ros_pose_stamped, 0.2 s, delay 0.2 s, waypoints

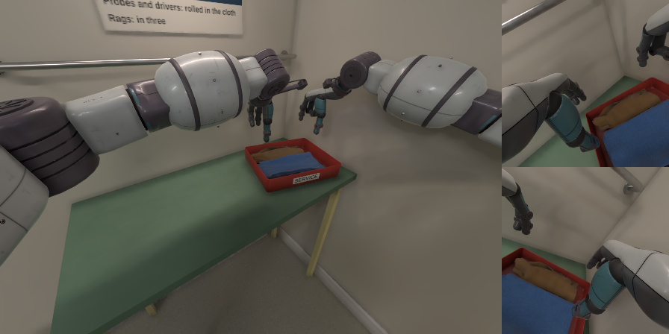R 895 -462 176, 14 7 -99, 99 3 14, 63, tips 21 1 153, 21 115 155, 8 54 93. L 883 -254 178, 15 -9 -98, -99 -1 -15, 91, tips 21 -3 153, 30 -114 155, 6 -114 154. Base. Head -17 33. Camera 267 -26 435, 80 -25 -54, -29 -96 0
right_pose: {position: {x: 0.8950, y: -0.4624, z: 0.1755}, orientation: {x: 0.691, y: 0.718, z: 0.075, w: 0.026}}
right_gripper: {position: 0.0628}
right_thumb: {thumb_x: 0.0212, thumb_y: 0.0015, thumb_z: 0.1532}
right_index: {index_x: 0.0211, index_y: 0.1152, index_z: 0.1550}
right_middle: {middle_x: 0.0084, middle_y: 0.0542, middle_z: 0.0928}
left_pose: {position: {x: 0.8828, y: -0.2536, z: 0.1777}, orientation: {x: -0.705, y: 0.704, z: -0.084, w: 0.021}}
left_gripper: {position: 0.0914}
left_thumb: {thumb_x: 0.0214, thumb_y: -0.0025, thumb_z: 0.1531}
left_index: {index_x: 0.0300, index_y: -0.1144, index_z: 0.1547}
left_middle: {middle_x: 0.0058, middle_y: -0.1143, middle_z: 0.1543}
base: {forward: 0.0000, left: 0.0000, turn_left: 0.000}
head: {pan: -0.297, tilt: 0.576}

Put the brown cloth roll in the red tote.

right_pose: {position: {x: 0.8567, y: -0.4507, z: 0.1955}, orientation: {x: 0.694, y: 0.716, z: 0.074, w: 0.023}}
right_gripper: {position: 0.0840}
right_thumb: {thumb_x: 0.0211, thumb_y: -0.0134, thumb_z: 0.1522}
right_index: {index_x: 0.0210, index_y: 0.1290, index_z: 0.1529}
right_middle: {middle_x: 0.0084, middle_y: 0.0547, middle_z: 0.0928}
left_pose: {position: {x: 0.8380, y: -0.2294, z: 0.1977}, orientation: {x: -0.701, y: 0.707, z: -0.087, w: 0.025}}
left_gripper: {position: 0.1190}
left_thumb: {thumb_x: 0.0213, thumb_y: 0.0135, thumb_z: 0.1522}
left_index: {index_x: 0.0300, index_y: -0.1285, index_z: 0.1537}
left_middle: {middle_x: 0.0057, middle_y: -0.1300, middle_z: 0.1544}
base: {forward: -0.0007, left: 0.0003, turn_left: 0.000}
head: {pan: -0.299, tilt: 0.568}
